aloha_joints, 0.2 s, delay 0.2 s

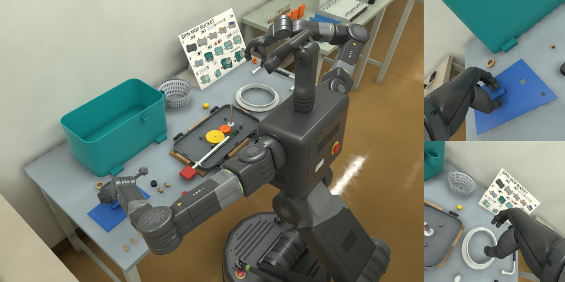R joints 139 77 -112 124 -102 77 -127, 451 -330 984, 0 0 -100, 100 -9 0, 58, tips 15 10 124, 24 83 125, 6 83 126, -10 40 66, -21 39 59. L joints 77 81 -93 98 61 -34 34, 492 461 725, 0 0 -100, -100 -2 0, 27, tips 15 -25 124, 24 -67 126, 6 -68 125, -10 -40 66, -21 -39 60. Torso joints 194. Base. Camera -299 823 1848, 46 -53 -71, -75 -66 0
[1.351, 1.420, -1.619, 1.719, 1.071, -0.587, 0.600, 0.29, 0.015, -0.025, 0.124, 0.024, -0.067, 0.126, 0.006, -0.068, 0.125, -0.010, -0.040, 0.066, -0.021, -0.039, 0.060, 2.432, 1.341, -1.956, 2.157, -1.773, 1.339, -2.223, 0.60, 0.015, 0.010, 0.124, 0.024, 0.083, 0.125, 0.006, 0.083, 0.126, -0.010, 0.040, 0.066, -0.021, 0.039, 0.059, 0.194, 0.000, 0.000, 0.000]

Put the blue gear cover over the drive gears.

[1.339, 1.413, -1.620, 1.712, 1.057, -0.577, 0.613, 0.13, 0.015, -0.033, 0.124, 0.024, -0.059, 0.126, 0.006, -0.060, 0.125, -0.010, -0.040, 0.066, -0.022, -0.039, 0.060, 2.432, 1.341, -1.956, 2.157, -1.773, 1.339, -2.223, 0.60, 0.015, 0.010, 0.124, 0.024, 0.083, 0.125, 0.006, 0.083, 0.126, -0.010, 0.040, 0.066, -0.021, 0.040, 0.059, 0.194, 0.000, 0.000, 0.000]
